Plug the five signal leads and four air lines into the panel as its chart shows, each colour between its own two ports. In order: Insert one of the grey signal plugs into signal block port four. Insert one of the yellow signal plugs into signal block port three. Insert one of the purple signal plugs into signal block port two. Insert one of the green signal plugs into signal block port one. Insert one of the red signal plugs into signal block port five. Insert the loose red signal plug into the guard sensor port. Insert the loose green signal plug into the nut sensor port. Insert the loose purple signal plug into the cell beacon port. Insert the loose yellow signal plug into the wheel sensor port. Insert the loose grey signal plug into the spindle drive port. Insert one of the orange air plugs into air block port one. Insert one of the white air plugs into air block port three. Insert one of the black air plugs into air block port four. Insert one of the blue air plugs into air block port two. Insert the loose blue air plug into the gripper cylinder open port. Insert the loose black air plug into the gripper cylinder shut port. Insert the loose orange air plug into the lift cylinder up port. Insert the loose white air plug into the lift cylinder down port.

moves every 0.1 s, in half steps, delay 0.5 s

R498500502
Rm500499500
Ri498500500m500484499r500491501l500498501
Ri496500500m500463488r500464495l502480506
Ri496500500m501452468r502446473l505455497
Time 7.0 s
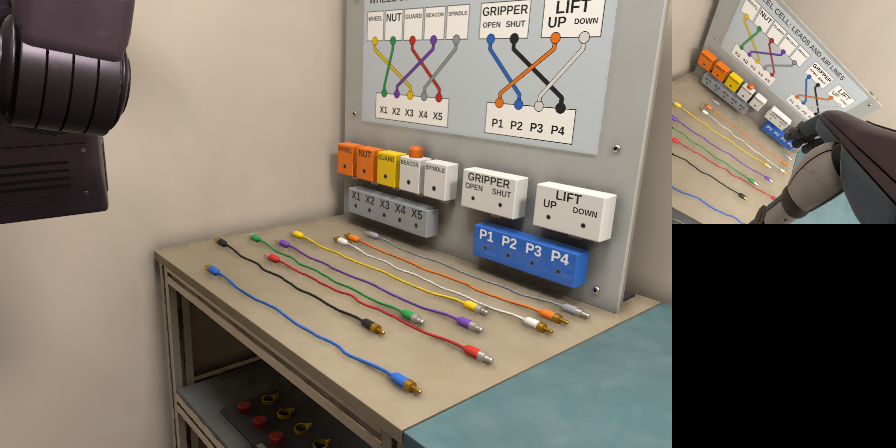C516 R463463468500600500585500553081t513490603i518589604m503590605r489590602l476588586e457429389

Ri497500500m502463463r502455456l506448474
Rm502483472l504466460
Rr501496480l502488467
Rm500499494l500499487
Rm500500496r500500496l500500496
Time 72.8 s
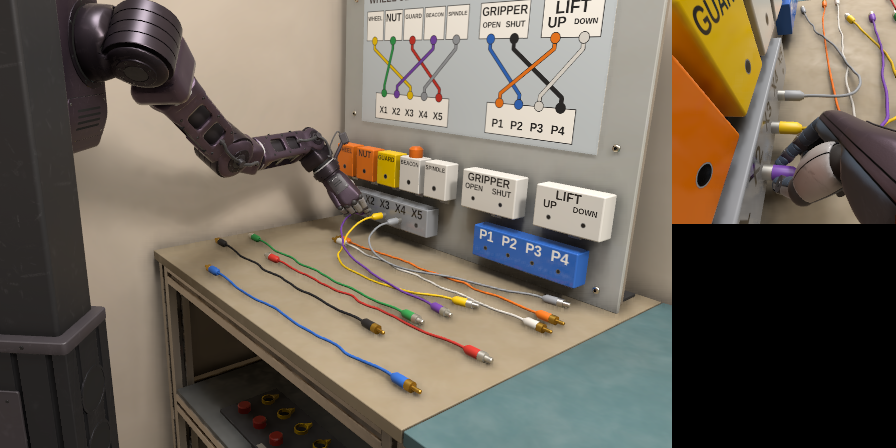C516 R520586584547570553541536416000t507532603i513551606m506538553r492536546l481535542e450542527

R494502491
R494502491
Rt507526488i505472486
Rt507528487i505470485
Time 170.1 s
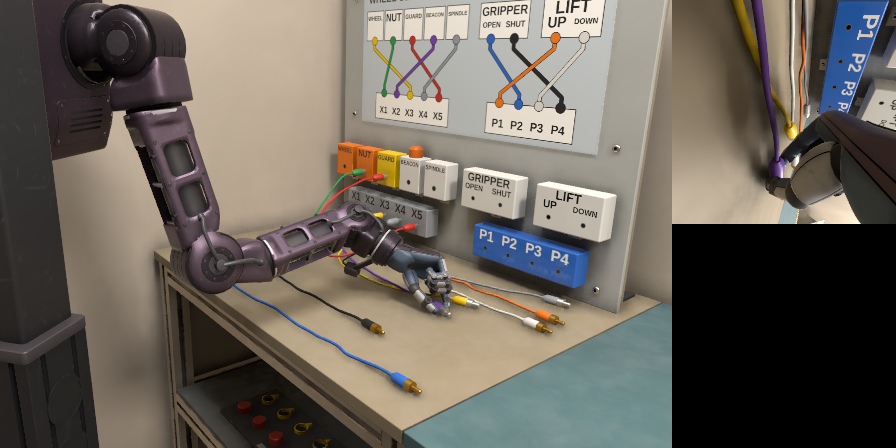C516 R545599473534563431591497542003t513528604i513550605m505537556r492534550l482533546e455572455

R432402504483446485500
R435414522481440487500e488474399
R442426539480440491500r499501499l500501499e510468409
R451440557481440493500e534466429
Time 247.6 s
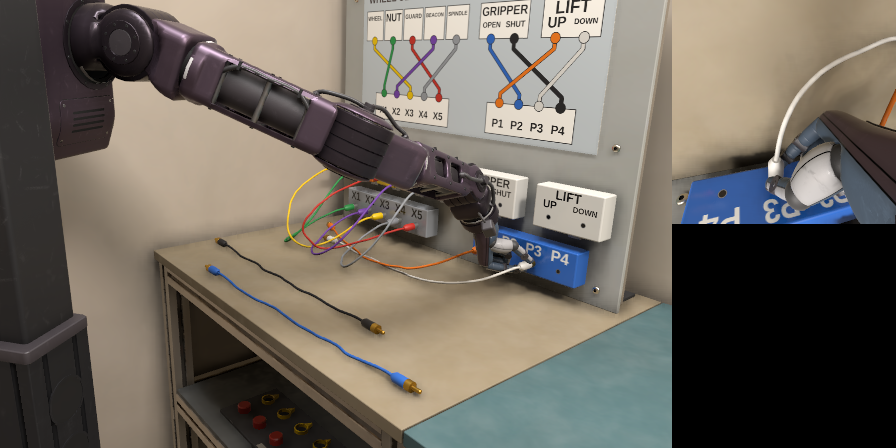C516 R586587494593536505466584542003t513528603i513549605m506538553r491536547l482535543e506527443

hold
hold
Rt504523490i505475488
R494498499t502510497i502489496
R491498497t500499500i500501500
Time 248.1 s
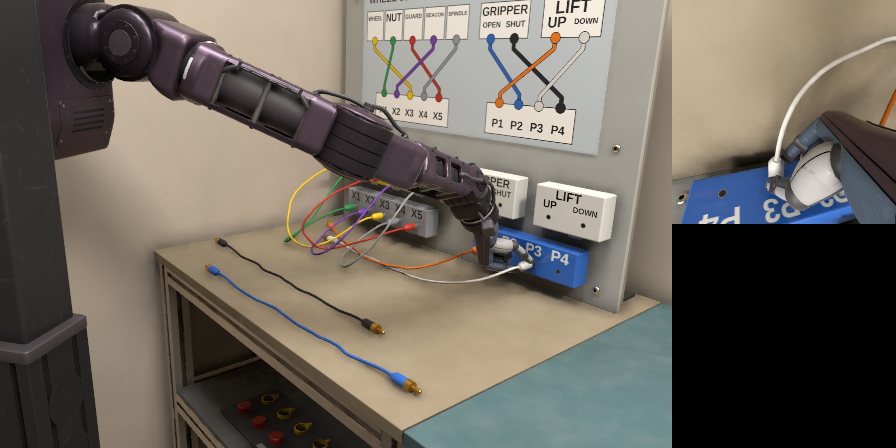C516 R586587494593536505466584542003t513528603i513549606m506538553r491536547l482535543e506527444

Rt500497500i500503500
Rt500496500i499504500
Rt500491500i499510499m500499503r500499503l500499502
Rt500493500m500498504l501498503
Rt500496501i500506500m500499506r500498506l501498505
Ri500501500m500500505r500500504l500500503
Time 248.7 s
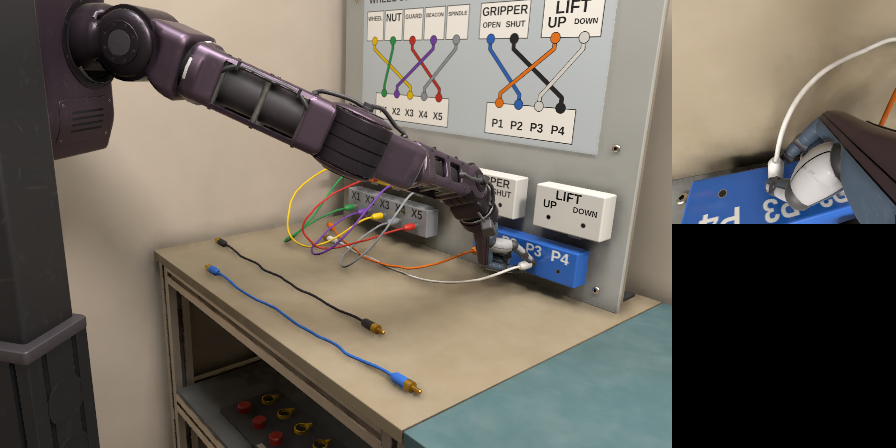C516 R585587494593536505466584542006t513526604i513551606m506538553r491536547l482535543e506526443

Rm500501505l500500502
Rr500500502l500500501
Rl501499502
R496498501
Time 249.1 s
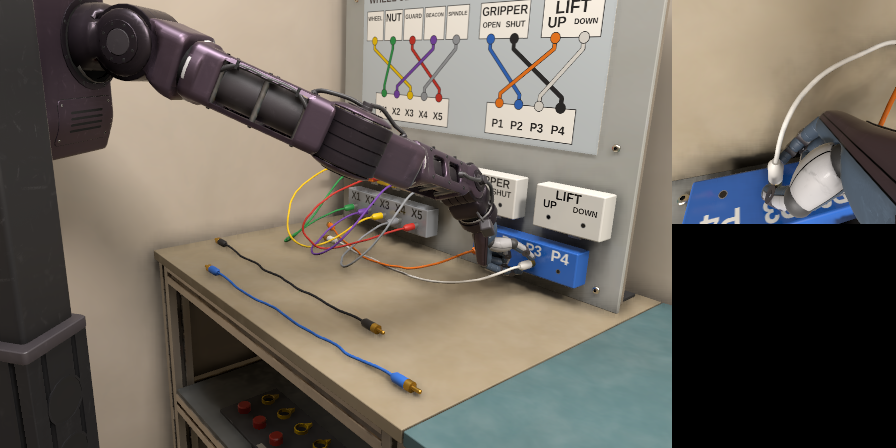C516 R585587494593536505466584542017t512519604i512560605m506536557r491535550l482533546e506526443

R478488504r500500501
R454476506r500500501l500500501
R442458504509512503500
R443446502517528505500e501464459
R451456497527544503500
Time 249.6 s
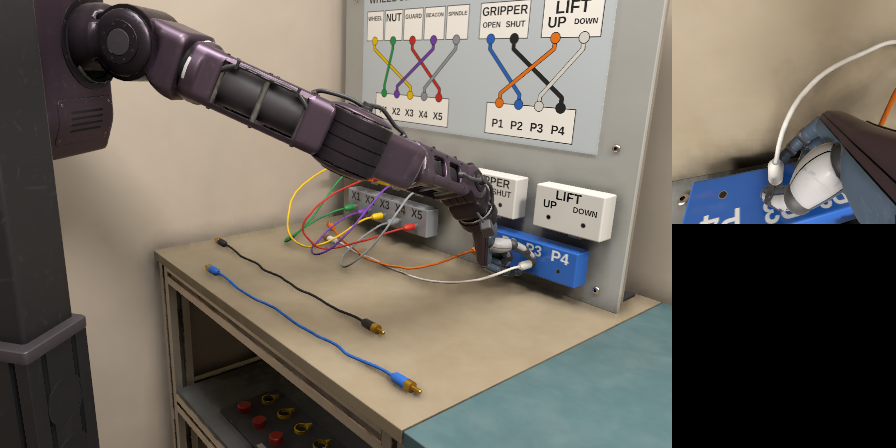C516 R585587494593536505466584542017t512519605i512560605m506537562r491534554l482533549e506526443

R457476485533552502500
R453494476536554500500
R446500469536556500500
R435504465538556497500
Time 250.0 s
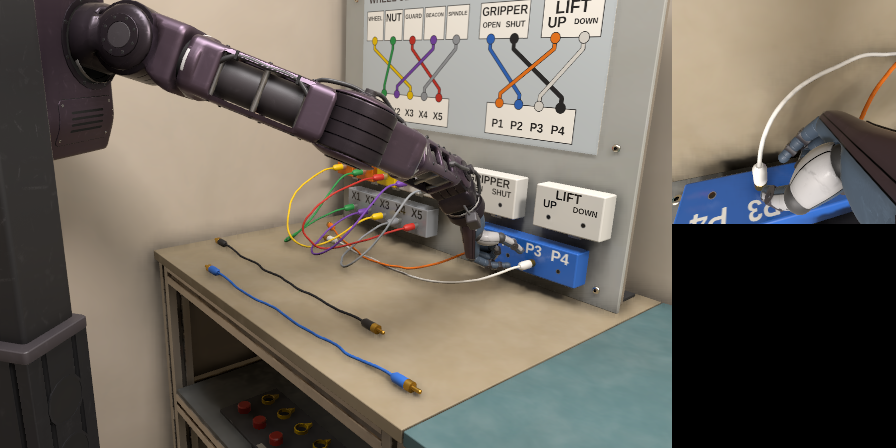C516 R577582494593536502467582547017t512519605i512560605m506537562r491534555l482533550e507519436

R428506462537554493500
R421510457537556493500
R415510454535556494500
R410512453535556492500
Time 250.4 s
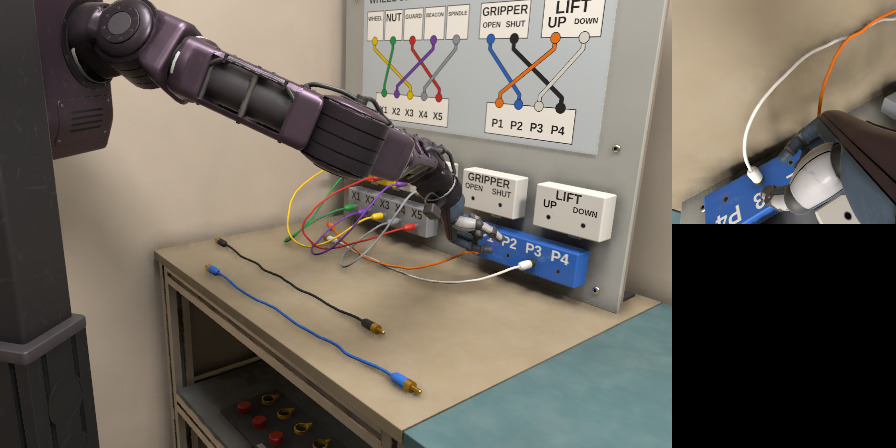C516 R568578490589540479486568572017t512519605i512560605m506537562r491534555l482533550e500529427

R408514451537556489500
R406514450537554489500
R403514448535554490500e367566503
R403518448535554490500e356560513
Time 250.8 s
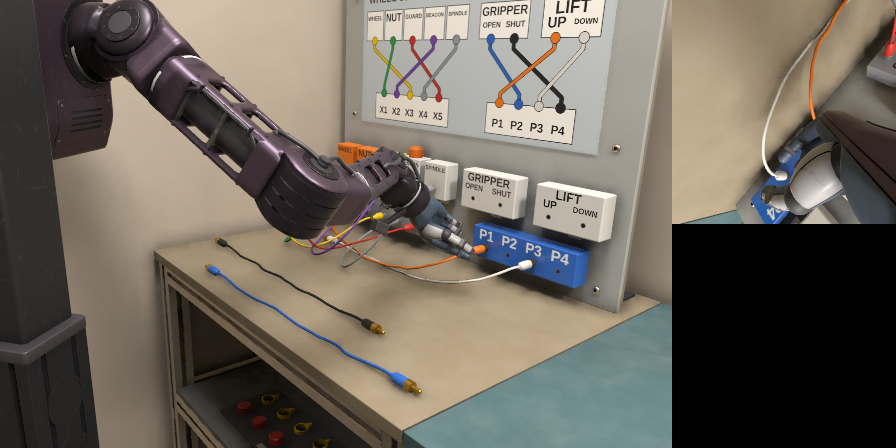C516 R553579482578546458519547587017t512519605i512560605m506537562r491534555l482533550e484545421

R403522448535556490500e357546517
R419526456527546491500
R441526464517530495500
R468520479509516496500
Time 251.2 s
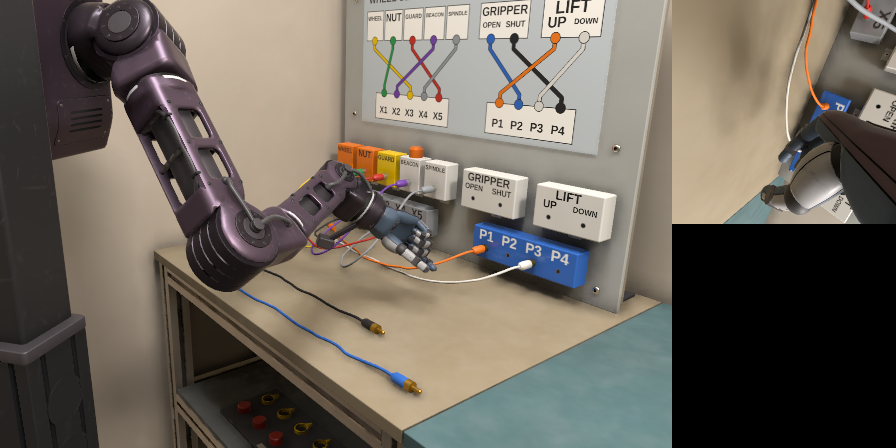C516 R534582471563555445553522582017t512519605i512560605m506537562r491534555l482533550e461559418

hold
R496504501
hold
hold
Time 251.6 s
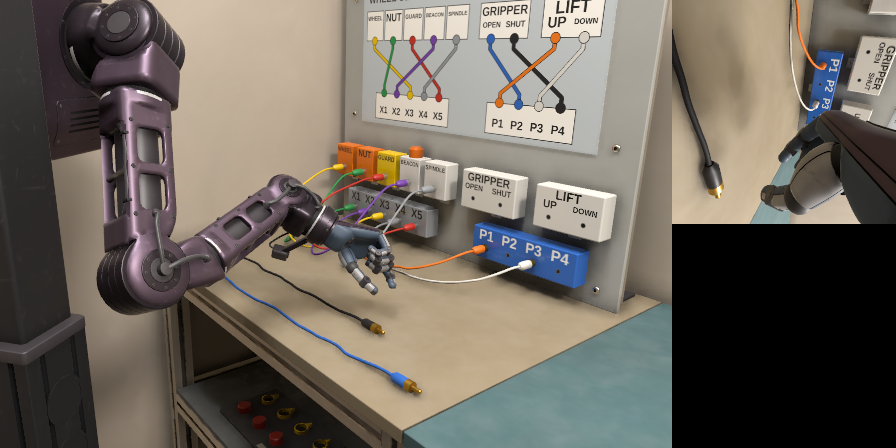C516 R517586461547564439578502563017t512519605i512560605m506537562r491534555l482533550e437565420

hold
R498512502
R498526502
R498532502500498500500
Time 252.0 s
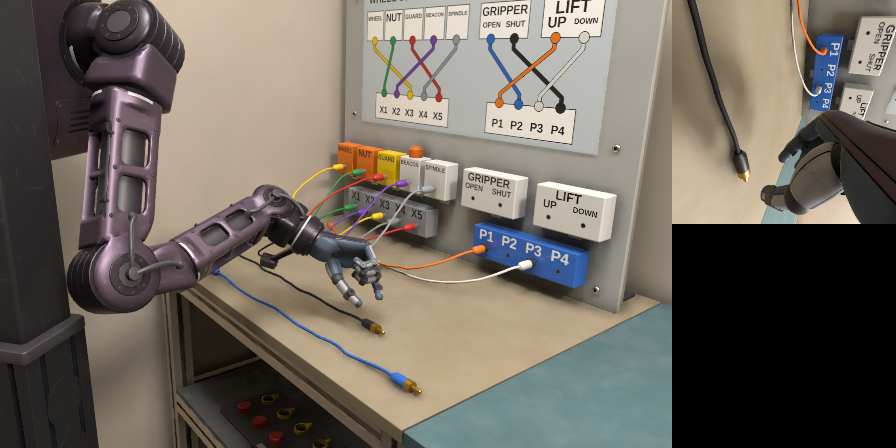C516 R514588459545565439581499559017t512519605i512560605m506537562r491534555l482533550e434565420

R498530502
R500524500
R500520500
R502518498
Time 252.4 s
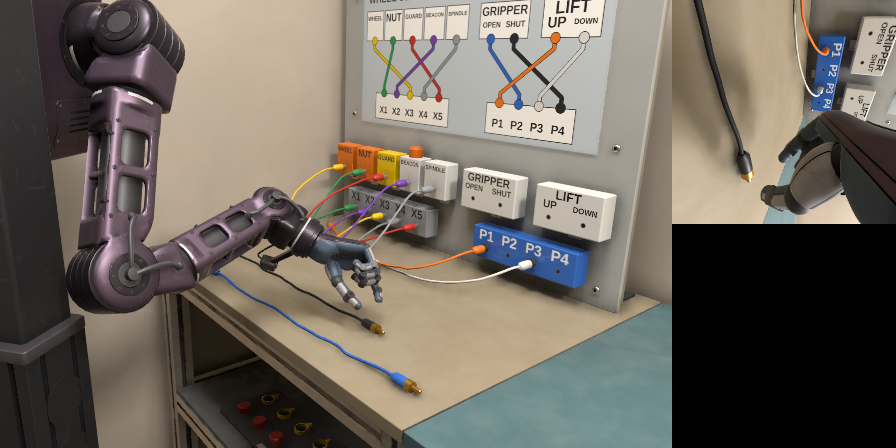C516 R514591459545565439581500559017t512519605i512560605m506537562r491534555l482533550e433565420

R502516498
R500510500
R498504500
hold
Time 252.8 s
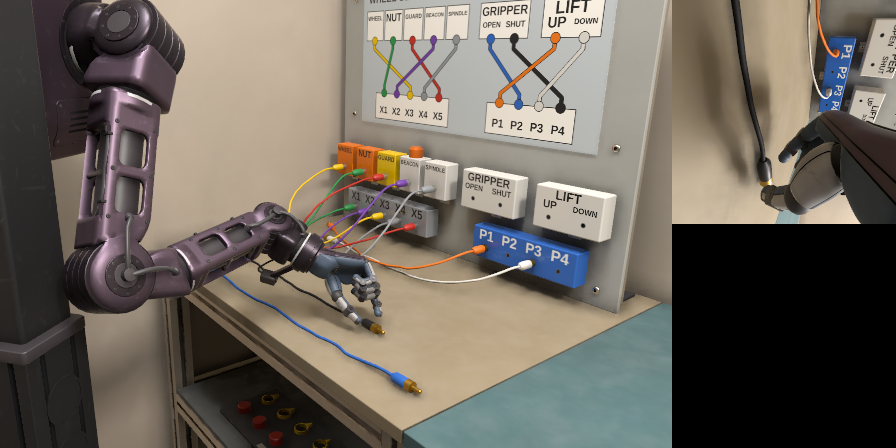C516 R514596459545565439580500560017t512519605i512560605m506537562r491534555l482533550e432565421

hold
Rt500506500i500495500
hold
Rt500506500i500495500
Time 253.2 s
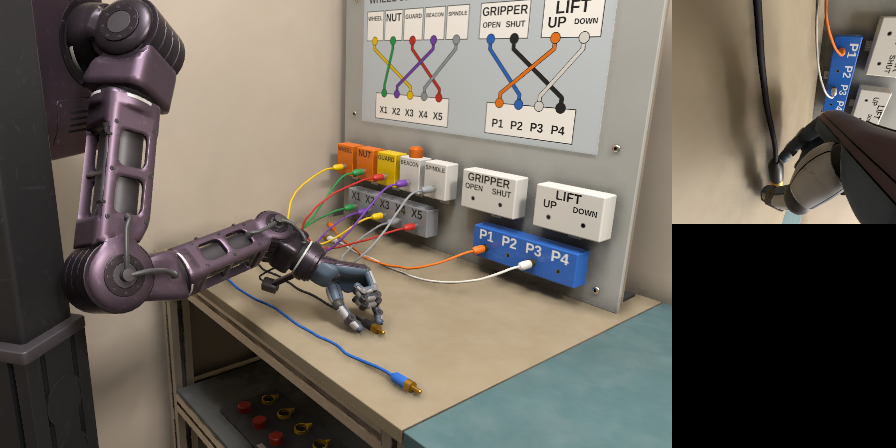C516 R515599458545565439580500560017t512519605i512560605m506537562r491534555l482533550e432566421

Rt500505500i500495500
Rt500505500i501495500
Rt500505500i501495500
hold
Rt501506498i501494498
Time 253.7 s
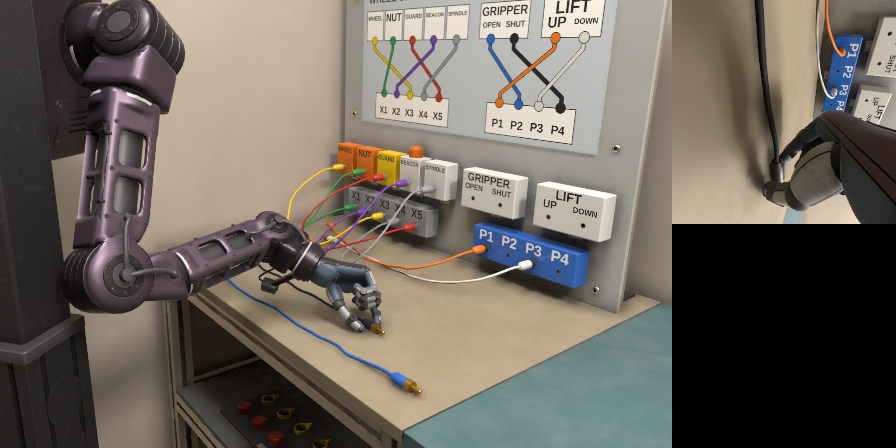C516 R515599458545565439580500560009t513525605i512555605m506537562r491534555l482533550e432565421

Rt501512495i501488495m500500498r500500498l501500498
Rt502517493i503484493m500500497
Ri503485494r500500498
Rm500500497r500500498l501500498
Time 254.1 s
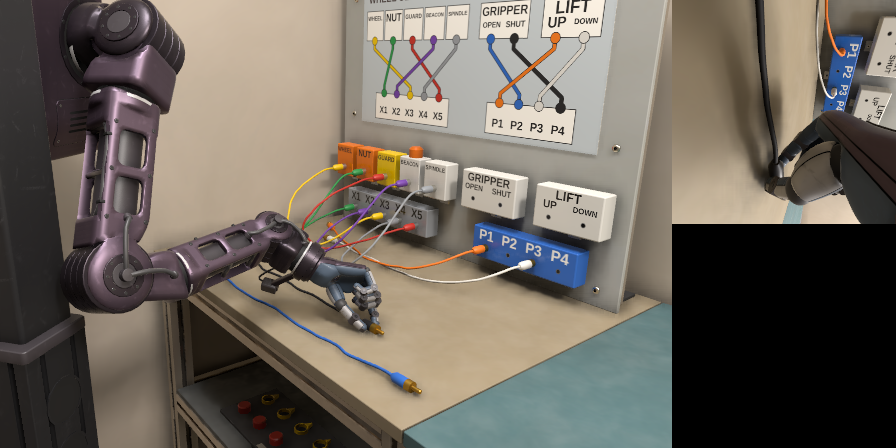C516 R515598458545565439580500560004t513528605i513552606m506537562r491534555l482533550e432565421

Rm500500497r500500498
Rr500500498l500500498
hold
Rm500500498r500500498l500500498
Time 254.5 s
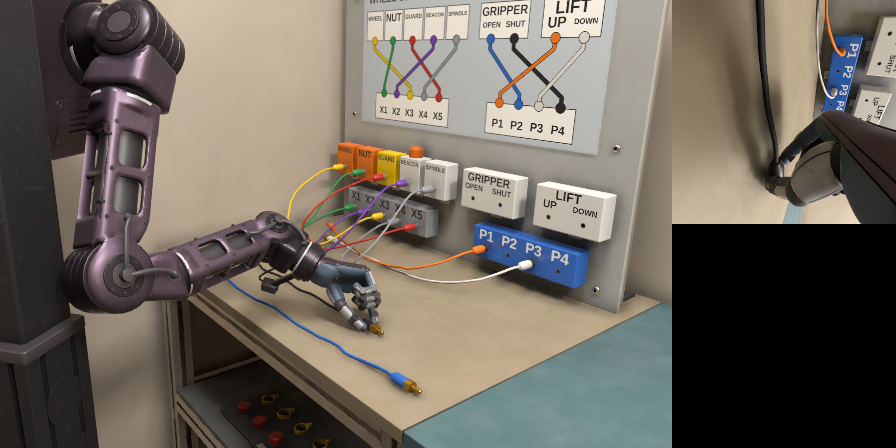C516 R515599458545565439580500560002t513529604i514551605m506537559r491534553l482533548e432565421

hold
hold
Rm500500498r500501498l500501499
hold
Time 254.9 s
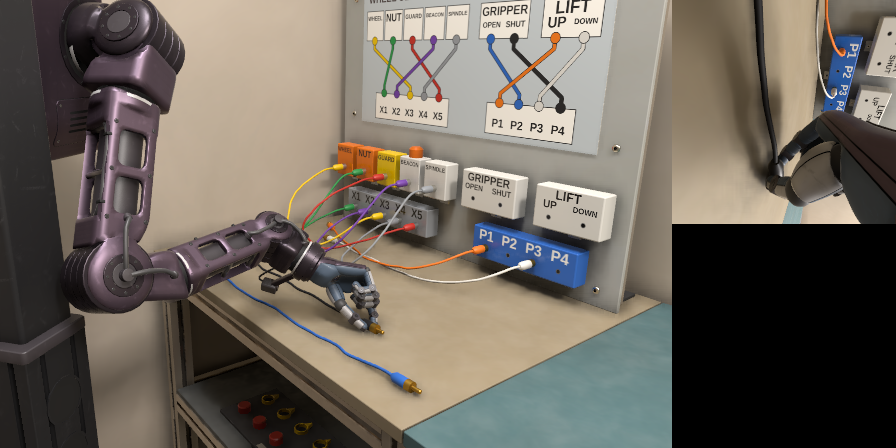C516 R515598458545565439580500560002t513529604i515551605m506537557r491534551l482533546e432565421

hold
hold
Rt503516494m500501499r500501499l500501499
hold
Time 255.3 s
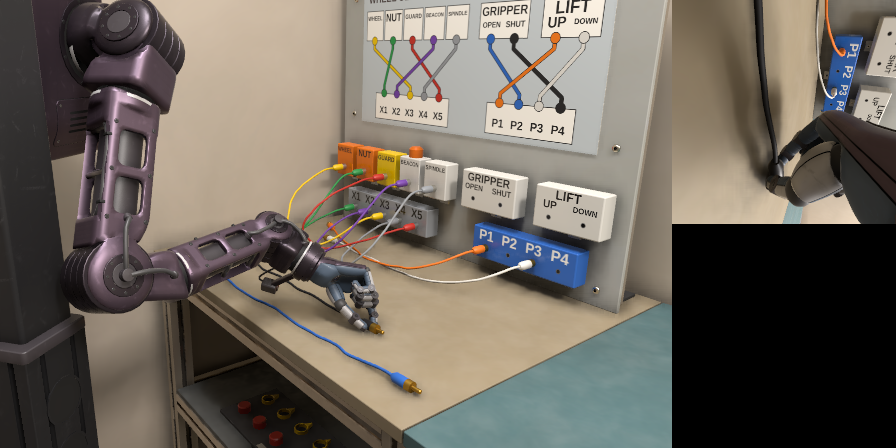C516 R515598458545565439580500560002t513529604i515551605m506537555r492534549l482533545e432565421

hold
hold
hold
hold
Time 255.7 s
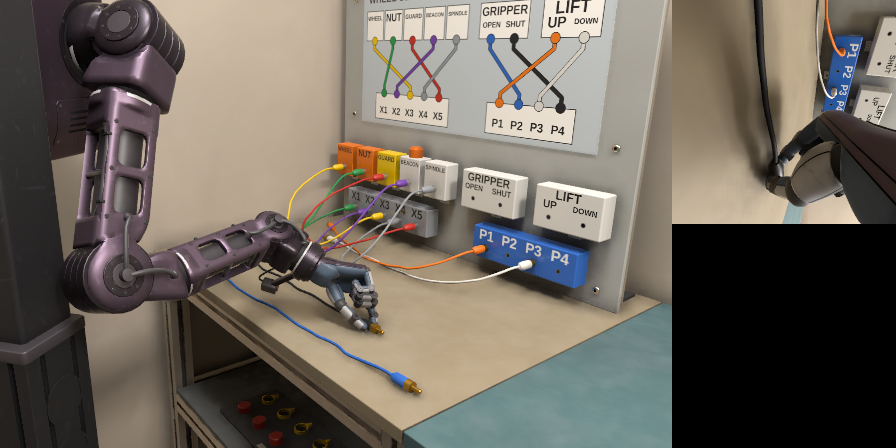C516 R515598458545565439580500560002t513529604i515551605m506537553r492535548l482534544e432565421

hold
hold
hold
hold
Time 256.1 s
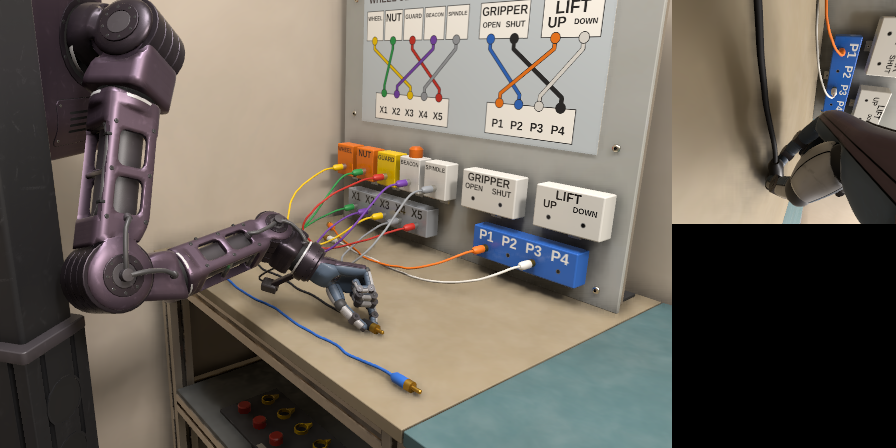C516 R515598458545565439580500560003t513529604i515551605m506538553r492536548l482535543e432565421

hold
hold
hold
hold
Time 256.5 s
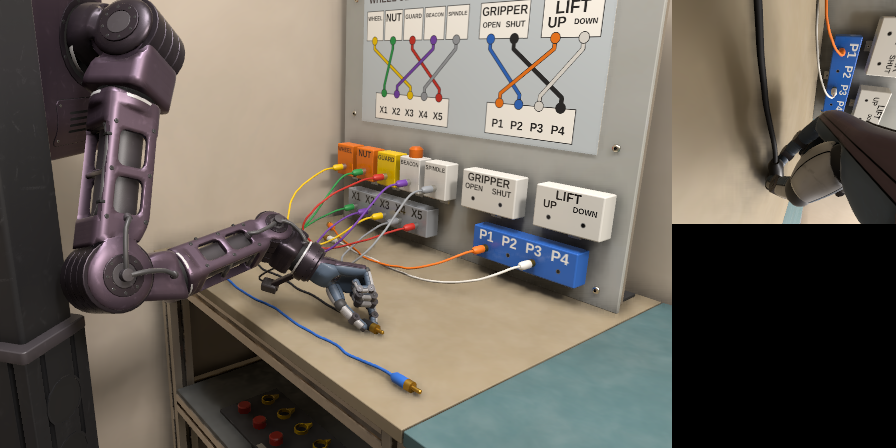C516 R515598458545565439580500560003t513529604i515551605m506538553r492536548l482535543e432565421

Rt504516494r500501499l500501499
R500498502
R512478500496498503500
R530456499493494505500
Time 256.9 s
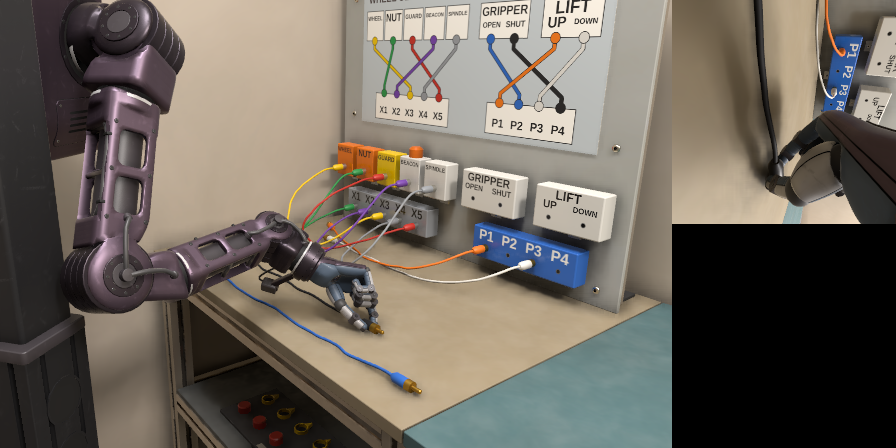C516 R515598458545565439580500560003t513529604i515551605m506538553r492536548l482535543e432565421

R564440495484482511500
R594438489475470517500
R614442490467462520500e650436455
R621450493465458520500
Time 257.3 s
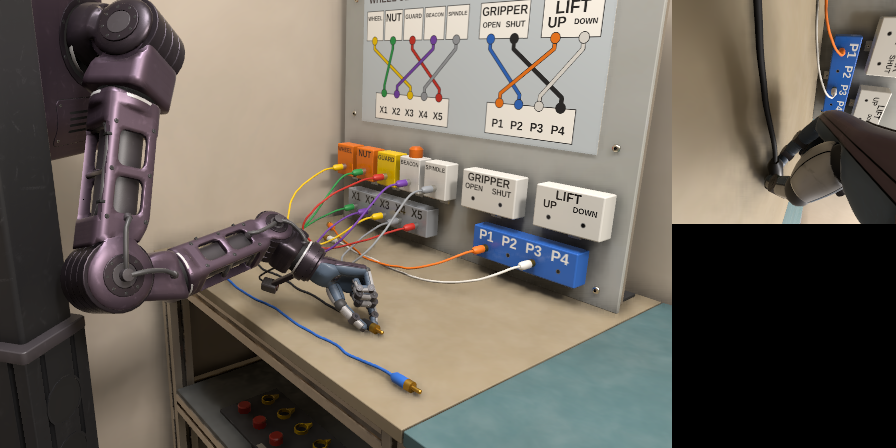C516 R515597458545565439580501560003t515529604i515551605m506538553r492537547l481535542e433565420

R623456494463454521500
R624462498463452519500
R618468503462450517500
R611474507462450517500t500516494
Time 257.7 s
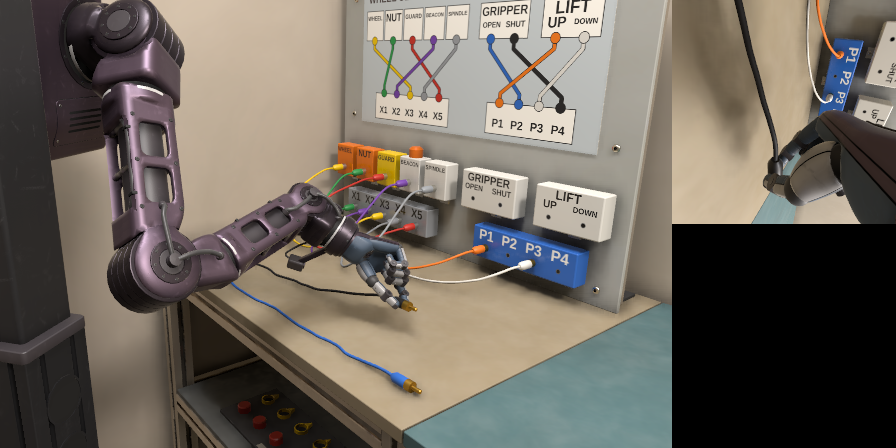C516 R532586456550560438567519572003t516529604i515551605m506538553r492537547l481535542e455558414

R599480511464448515500
R590486516464446513500
R577494523465444510500
R564500531467442508500
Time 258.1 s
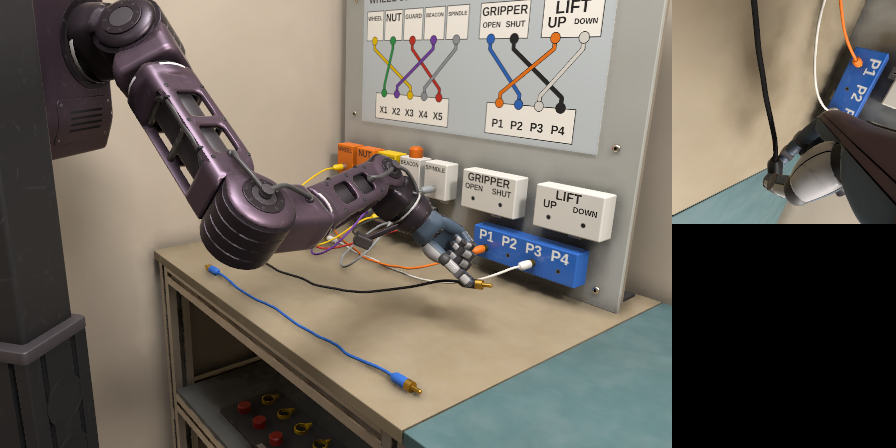C516 R558578455563551441537547580003t516529604i515551605m506538553r492537547l481535542e482540411

R547508538470442503500
R533516547472440501500
R516530558476438500500
R506542566479440498500
